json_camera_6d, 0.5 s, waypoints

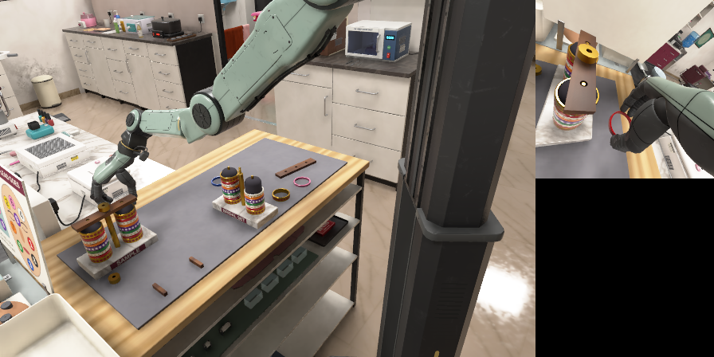R -455 75 1160, 6 86 51, -95 21 -24, 54, tips 20 16 149, 27 89 150, 5 89 150, -16 82 146. Base. Camera 723, -7 -86 -51
{"arm": {"position": [-0.455, 0.075, 1.160], "rotation": [0.314, 0.466, -0.827, -0.947, 0.212, -0.240], "gripper": 0.054, "thumb": [0.020, 0.016, 0.149], "index": [0.027, 0.089, 0.150], "middle": [0.005, 0.089, 0.150], "ring": [-0.016, 0.082, 0.146]}, "base": [0.000, 0.000, 0.000]}

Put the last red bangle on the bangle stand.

{"arm": {"position": [-0.456, 0.053, 1.146], "rotation": [0.314, 0.465, -0.828, -0.947, 0.213, -0.240], "gripper": 0.039, "thumb": [0.021, 0.020, 0.149], "index": [0.027, 0.087, 0.150], "middle": [0.005, 0.087, 0.150], "ring": [-0.016, 0.082, 0.146]}, "base": [0.000, 0.000, 0.000]}
